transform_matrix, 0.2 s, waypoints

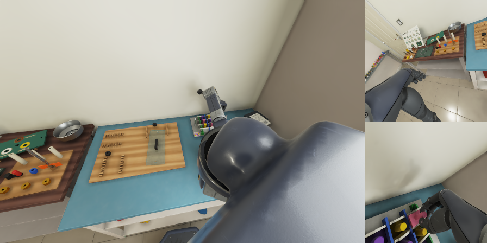R 333 -773 94, -6 -3 -100, -16 -99 4, 5, tips 16 33 125, 25 57 126, 6 50 123, -10 43 56, -22 42 51. L 354 393 374, 0 0 -100, -100 0 0, 96, tips 15 12 123, 21 -106 124, 4 -106 125, -13 -107 122, -28 -104 102. Base. Head -52 44. Camera 83 -65 692, 44 -57 -70, -79 -62 0
right matrix: 0.985 -0.158 -0.064 0.333 -0.160 -0.987 -0.028 -0.773 -0.059 0.037 -0.998 0.094; gripper: 0.005; thumb: 0.016 0.033 0.125; index: 0.025 0.057 0.126; middle: 0.006 0.050 0.123; ring: -0.010 0.043 0.056; little: -0.022 0.042 0.051
left matrix: -0.001 -1.000 -0.002 0.354 -1.000 0.001 0.000 0.393 0.000 0.002 -1.000 0.374; gripper: 0.096; thumb: 0.015 0.012 0.123; index: 0.021 -0.106 0.124; middle: 0.004 -0.106 0.125; ring: -0.013 -0.107 0.122; little: -0.028 -0.104 0.102
base: 0.000 0.000 0.000
head: -0.906 0.769

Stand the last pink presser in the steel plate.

right matrix: 0.985 -0.158 -0.065 0.333 -0.160 -0.987 -0.028 -0.773 -0.059 0.038 -0.998 0.090; gripper: 0.000; thumb: 0.020 0.045 0.122; index: 0.022 0.046 0.123; middle: 0.006 0.050 0.122; little: -0.021 0.041 0.051
left matrix: -0.001 -1.000 -0.001 0.354 -1.000 0.001 -0.001 0.393 0.001 0.001 -1.000 0.374
